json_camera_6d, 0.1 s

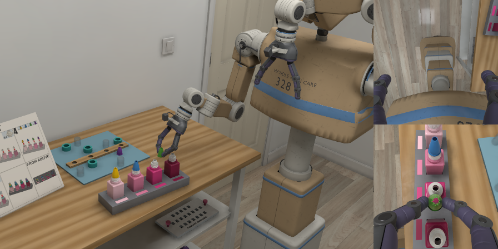R -94 102 1640, -50 86 7, -58 -40 71, 16, tips 0 -17 146, 0 15 146. L 278 -114 1342, -7 90 44, -71 -35 61, 126, tips 0 75 146, 0 -74 147. Base. Camera 973, 7 -90 -44
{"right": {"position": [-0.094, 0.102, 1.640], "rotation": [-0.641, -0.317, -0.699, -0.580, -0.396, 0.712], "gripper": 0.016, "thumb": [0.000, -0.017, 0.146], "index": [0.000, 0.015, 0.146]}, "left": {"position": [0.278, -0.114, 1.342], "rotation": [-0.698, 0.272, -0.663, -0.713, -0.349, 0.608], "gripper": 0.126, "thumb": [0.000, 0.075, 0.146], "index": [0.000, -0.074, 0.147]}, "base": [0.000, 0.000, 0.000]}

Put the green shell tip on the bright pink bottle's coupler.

{"right": {"position": [-0.097, 0.103, 1.639], "rotation": [-0.642, -0.317, -0.698, -0.580, -0.394, 0.713], "gripper": 0.001, "thumb": [0.000, -0.009, 0.143], "index": [0.000, 0.003, 0.142]}, "left": {"position": [0.278, -0.115, 1.342], "rotation": [-0.698, 0.272, -0.663, -0.713, -0.349, 0.608], "gripper": 0.126, "thumb": [0.000, 0.075, 0.146], "index": [0.000, -0.074, 0.147]}, "base": [0.000, 0.000, 0.000]}
